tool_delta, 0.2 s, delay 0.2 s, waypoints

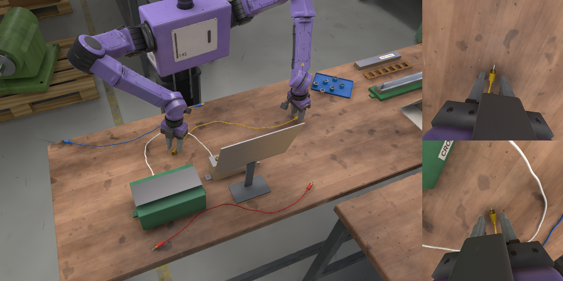R -156 1039 856, -7 98 -16, -93 -1 37, 34. L 366 1038 1035, 15 98 9, 49 1 -87, 34. Base. Camera 1069, -1 76 65, 100 1 0

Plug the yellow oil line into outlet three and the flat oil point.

R497500513500500500500 L498500514500500501500 B501500501
